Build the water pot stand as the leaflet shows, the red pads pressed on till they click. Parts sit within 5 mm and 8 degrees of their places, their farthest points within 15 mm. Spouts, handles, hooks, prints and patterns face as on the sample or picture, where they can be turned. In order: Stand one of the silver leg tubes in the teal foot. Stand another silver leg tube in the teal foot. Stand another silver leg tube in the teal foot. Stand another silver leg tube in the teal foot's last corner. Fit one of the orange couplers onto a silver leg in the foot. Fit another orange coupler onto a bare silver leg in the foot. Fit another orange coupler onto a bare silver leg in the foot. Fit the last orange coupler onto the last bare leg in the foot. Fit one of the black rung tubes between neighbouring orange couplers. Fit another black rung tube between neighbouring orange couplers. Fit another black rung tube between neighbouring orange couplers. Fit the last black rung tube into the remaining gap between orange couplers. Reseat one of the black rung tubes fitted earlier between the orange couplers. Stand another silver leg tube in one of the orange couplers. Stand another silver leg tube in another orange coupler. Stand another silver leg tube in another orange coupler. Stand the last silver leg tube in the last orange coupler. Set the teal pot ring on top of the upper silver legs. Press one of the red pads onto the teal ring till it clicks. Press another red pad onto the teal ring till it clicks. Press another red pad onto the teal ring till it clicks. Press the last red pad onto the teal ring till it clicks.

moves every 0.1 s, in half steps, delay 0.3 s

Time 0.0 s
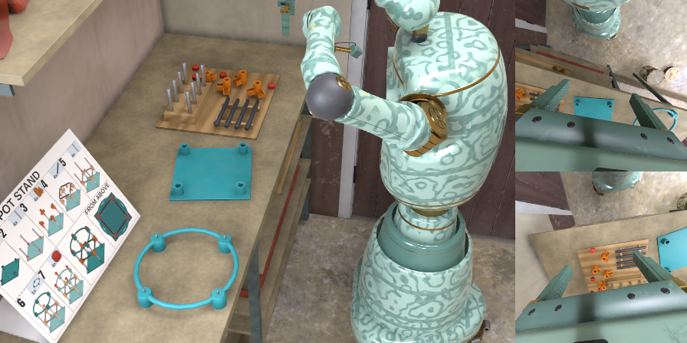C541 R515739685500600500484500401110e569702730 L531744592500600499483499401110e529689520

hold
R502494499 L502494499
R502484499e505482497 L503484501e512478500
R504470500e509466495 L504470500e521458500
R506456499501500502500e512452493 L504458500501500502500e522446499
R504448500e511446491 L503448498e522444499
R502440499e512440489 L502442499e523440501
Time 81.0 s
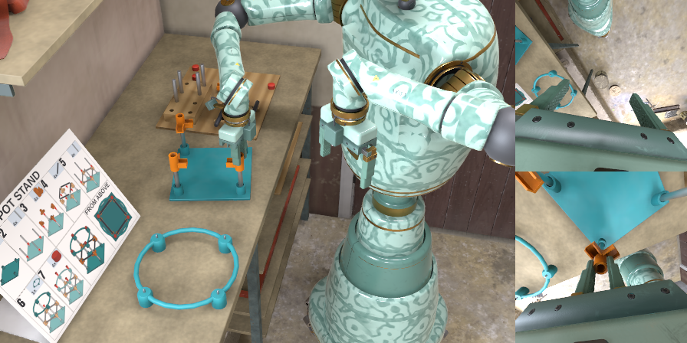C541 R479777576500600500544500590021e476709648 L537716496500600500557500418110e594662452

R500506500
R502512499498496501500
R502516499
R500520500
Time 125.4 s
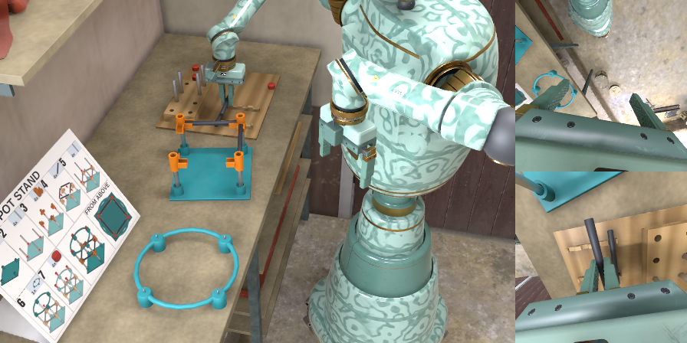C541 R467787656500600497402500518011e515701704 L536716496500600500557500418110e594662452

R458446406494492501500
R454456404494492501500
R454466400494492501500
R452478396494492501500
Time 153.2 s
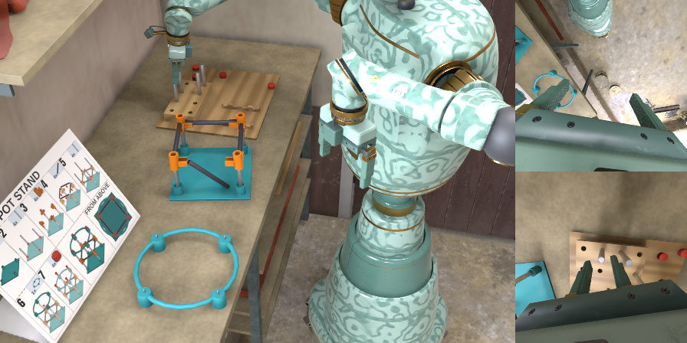C541 R428778677484599499490499599034e503701696 L536716496500600500557500418110e594662452

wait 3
R501482497
R504468491500500500494
R511464464501500502500
R521470433499500503500
R526478409500500504500
R529486398500500504500e488494491
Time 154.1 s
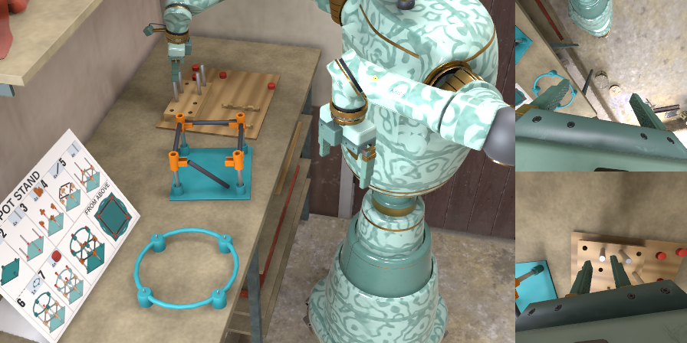C541 R428775676484599499490499599028e504701696 L536716496500600500557500418110e594662452

R531492393499498503500e478496482
R531492393498498504500e474494478
R531492393e472498475
R531490393498500504500
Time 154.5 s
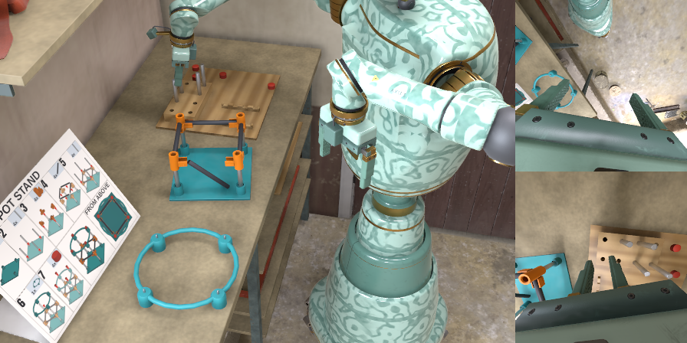C541 R433770659481598500490498599028e503699696 L536716496500600500557500418110e594662452

R531494393499500503500
R532498394500498504500
R530500395
R530504395498498504500
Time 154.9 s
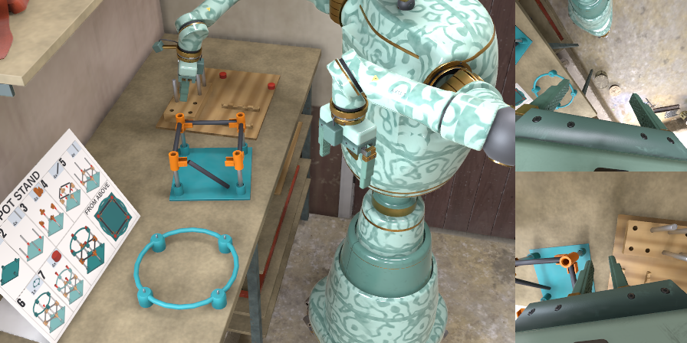C541 R439769636479598499489499599028e497699691 L536716496500600500557500418110e594662452

R529510394498500504500
R530518395499500505500
R531528397
R529536401499498503500
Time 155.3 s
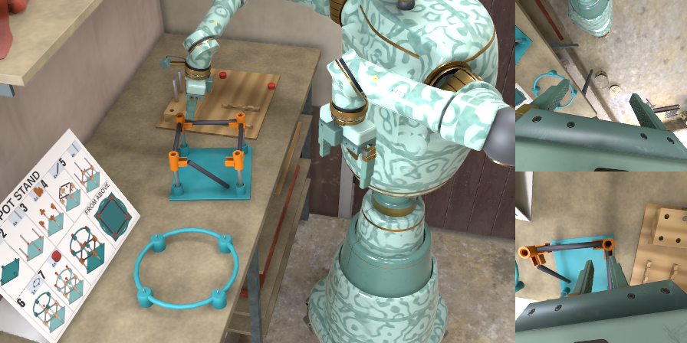C541 R445769614476597498488499599028e488701680 L536716496500600500557499418110e594662452

R526540409498498504500e472522419
R522540421e481522430
R517534444498500504500
R509526472499500503500
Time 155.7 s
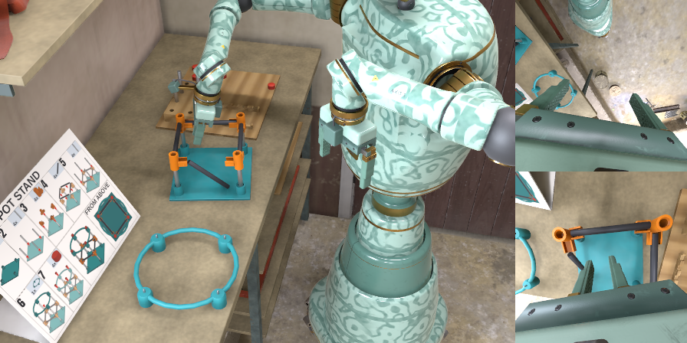C541 R451774593473596498488499599028e480705663 L536716496500600500557499418110e594662452

R503516489
R502508496
hold
hold
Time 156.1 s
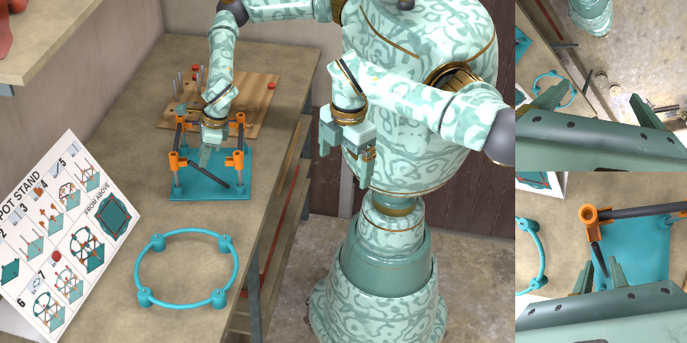C541 R454782580471596497488500599028e477709652 L536716496500600500557500418110e594662452

hold
R500510500500498500500
R498520501
R497528499
R496530500
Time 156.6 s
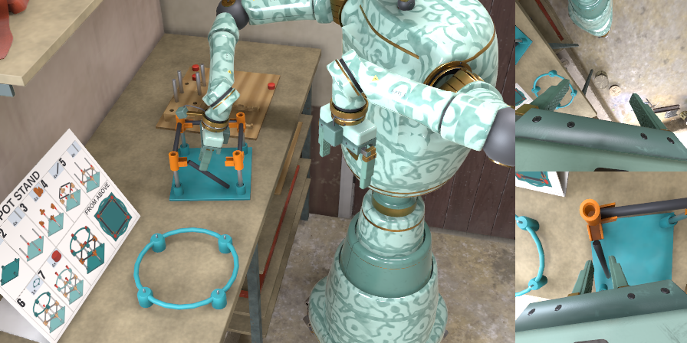C541 R454783580471596497488500599028e477710651 L536716496500600500557500418110e594662452

R496526500
R496520500
R497512499
hold
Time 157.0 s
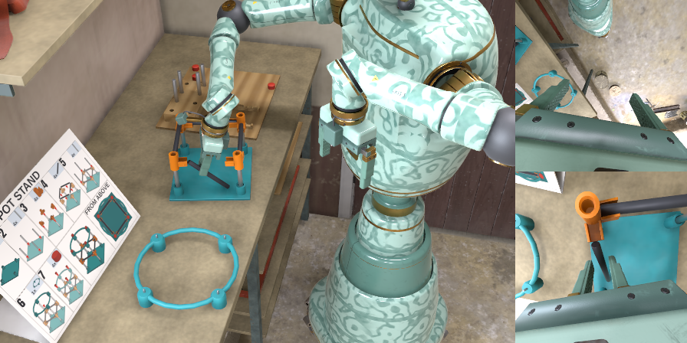C541 R454788580471596497487500599028e478713650 L536716496500600500557500418110e594662452

hold
R500498500498500501472
hold
hold
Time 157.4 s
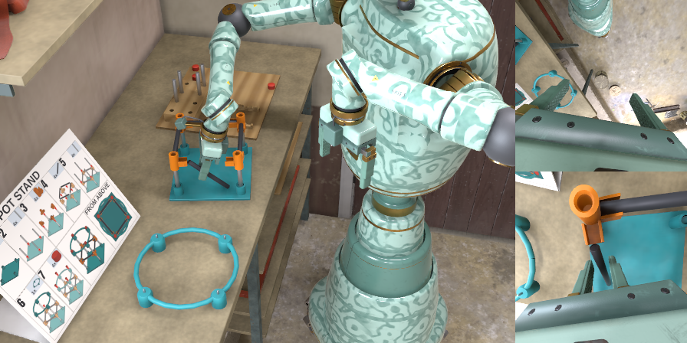C541 R453791580471596497487500599028e478715650 L536716496500600500557500418110e594662452

hold
hold
hold
R501498502
R503488501
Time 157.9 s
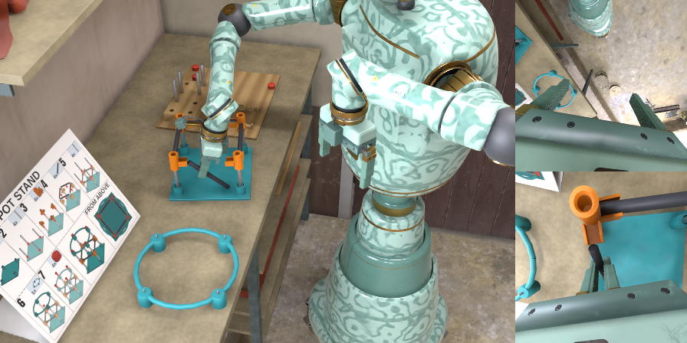C541 R453791580471596496487500599011e478715650 L536716496500600500557500418110e594662452

R501474502
R494458501
R486448503
R478440506
R476440507
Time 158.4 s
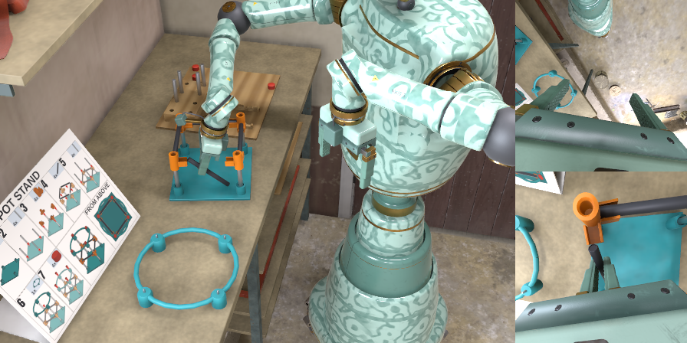C541 R453788580471595496487500599011e478714651 L536716496500600500557500418110e594662452

R481448506501500493500
R486460503499500487500
R490470503501504477500
R494476501501506469500
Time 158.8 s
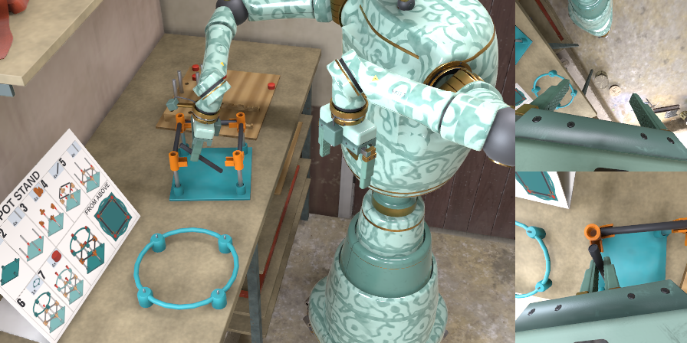C541 R448776581471596496487500599011e477707653 L536716496500600500557500418110e594662452

R496476500501506465500
R496476500498504464500
R500474500498504464500
R506480499498506464500
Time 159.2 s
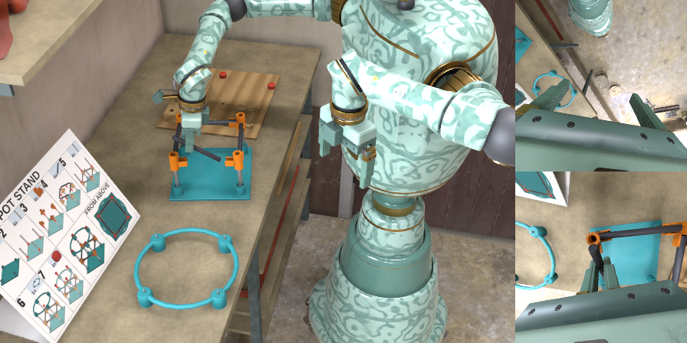C541 R446770581489599497490502599011e476703652 L536716496500600500557500418110e594662452

R517492497498506464500
R526504497498506464500
R527512499501504469500
R525512500501504474500
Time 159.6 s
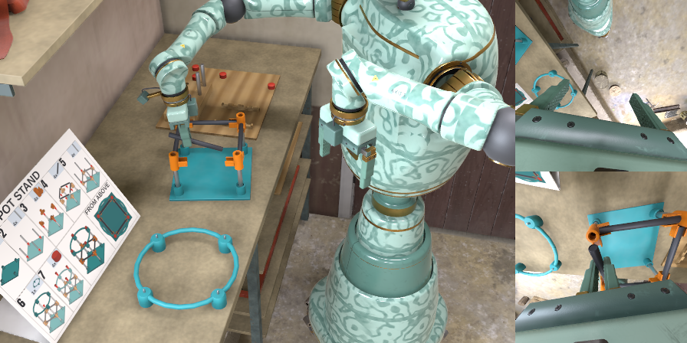C541 R447765581515599495495506600011e475702647 L536716496500600500557500418110e594662452

R516506500500502484500
R507502501500500491500
R503500501
hold
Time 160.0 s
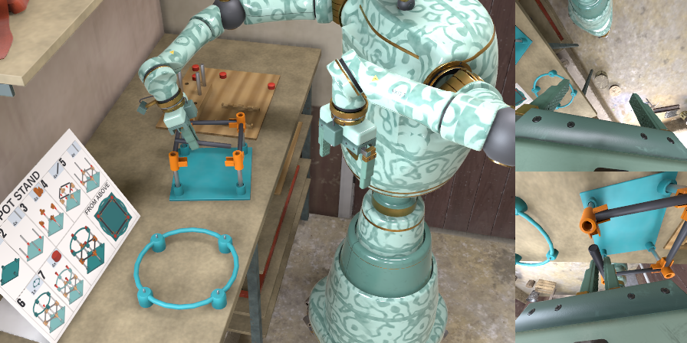C541 R452768581535594494499507600011e475704642 L536716496500600500557500418110e594662452

hold
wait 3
R501500502
hold
R501498502
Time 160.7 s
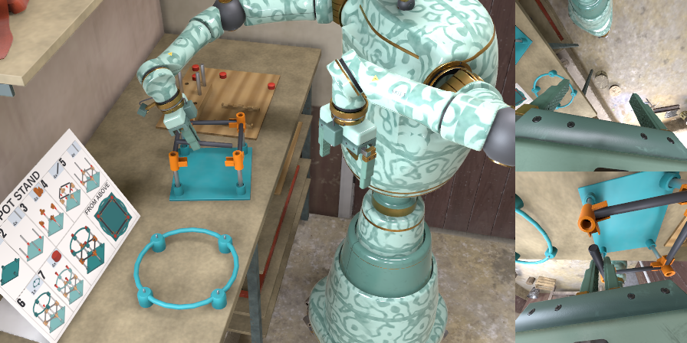C541 R452768581537593494499507600011e475705642 L536716496500600500557500418110e594662452

R501498502
hold
R502500499500502500500
R501508493
R499516487498504501500
R500522488
R504524495
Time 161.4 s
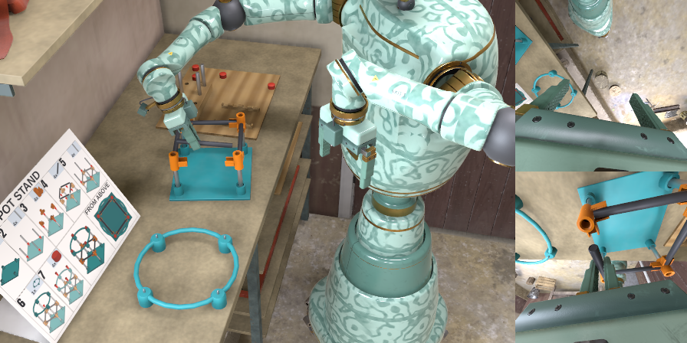C541 R452768581537593494500507600011e475705642 L536716496500600500557500418110e594662452

R506524499499500498500
R507522501500500496500
R504520500500500488500
R503518501501500486500
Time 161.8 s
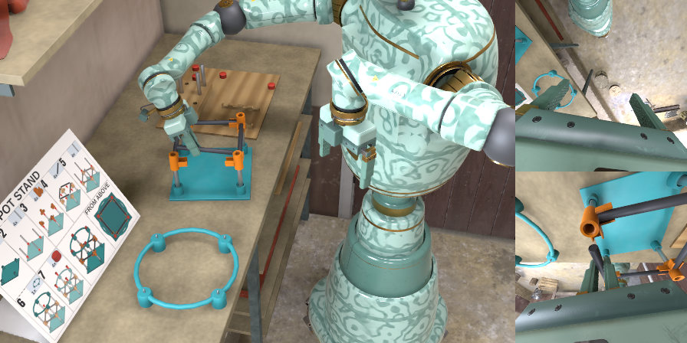C541 R452772579536593493502507600011e475707640 L536716496500600500557500418110e594662452

R503520501500500484500
R504522500499500487500
R506524499
R507526501501500497500
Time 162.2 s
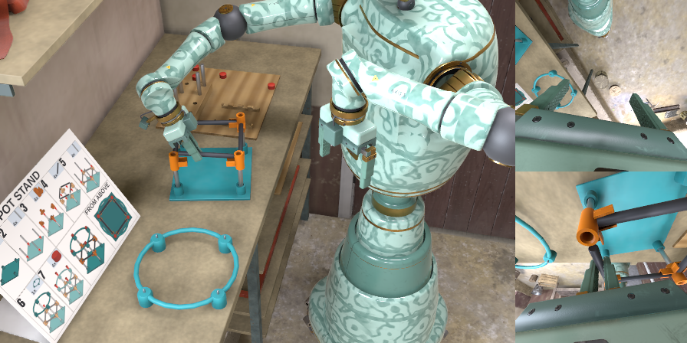C541 R453776579543590492502507600011e475710637 L536716496500600500557500418110e594662452

R510524497
R508520493
hold
hold
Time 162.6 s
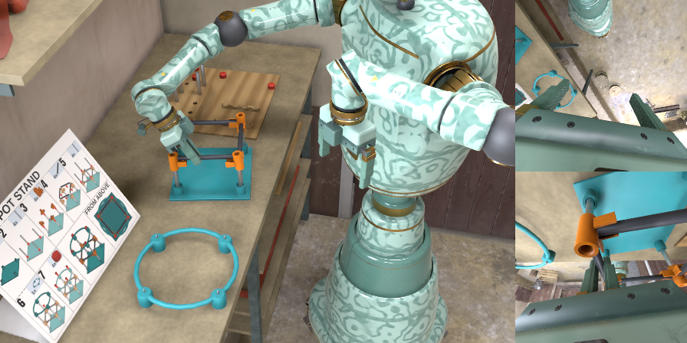C541 R453779579549587492503508600011e476712633 L536716496500600500557500418110e594662452

hold
hold
R504504500
R503498501
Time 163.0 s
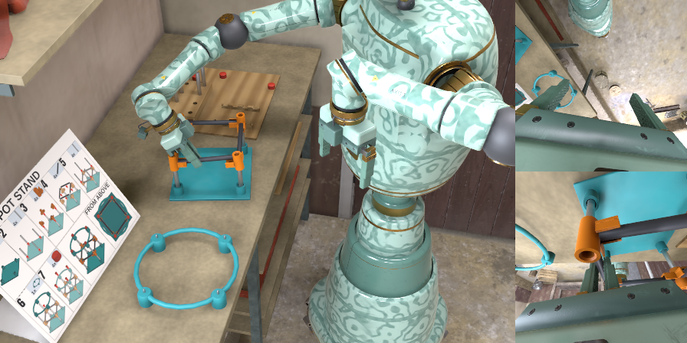C541 R453781578549587492503507600011e476713631 L536716496500600500557500418110e594662452

R501498502
R503498501500500500515
hold
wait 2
R500496500
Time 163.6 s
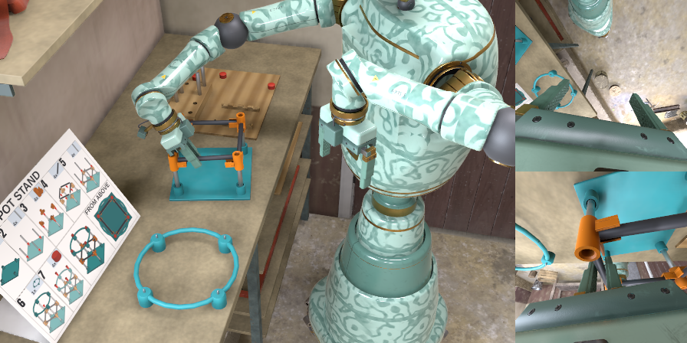C541 R453780578548587493502507600026e476712632 L536716496500600500557500418110e594662452

R500486500
R500472500
R501458502
R504454502
R517464502501500506500
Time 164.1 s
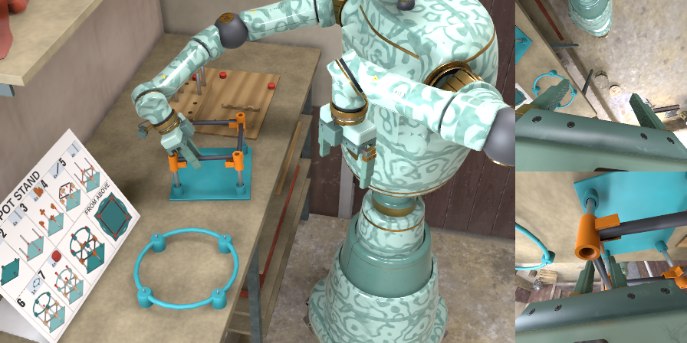C541 R453779578548587493502507600026e476712632 L536716496500600500557500418110e594662452

R532478500503500514500
R544492500502500520500
R548498500501500522500
R548500500502500524500
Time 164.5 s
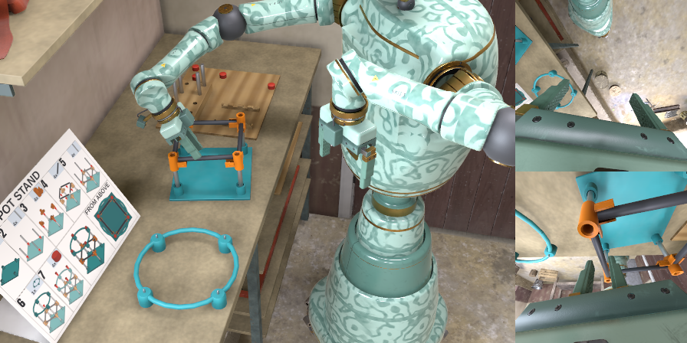C541 R454771578547588493502507600026e475707636 L536716496500600500557500418110e594662452

R548502500504502523500
R541502500502502520500
R532500500502500515500
R519500501502500508500
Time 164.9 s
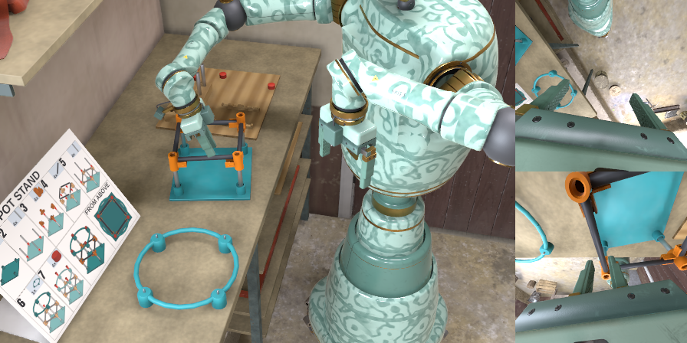C541 R463770578532595495501505600026e476707646 L536716496500600500557500418110e594662452

hold
hold
R500498500500500500474
hold
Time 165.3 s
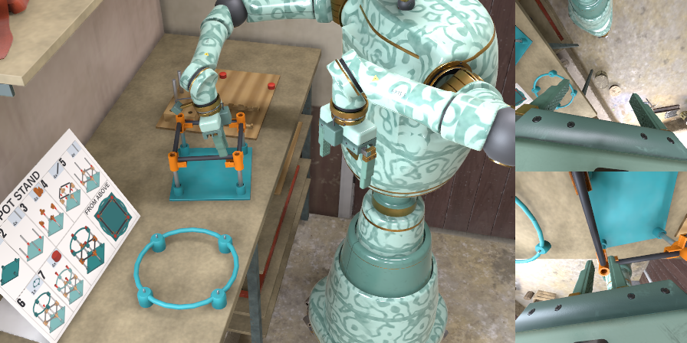C541 R470770578521598496502504600026e476706650 L536716496500600500557500418110e594662452

hold
hold
hold
hold
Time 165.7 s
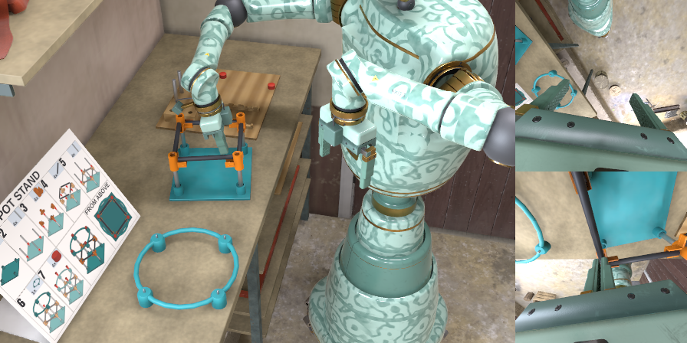C541 R470770578520598496502504600000e476706650 L536716496500600500557500418110e594662452

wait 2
R503508501500498500500
R505516501
R505520501
R504518500
R504518500
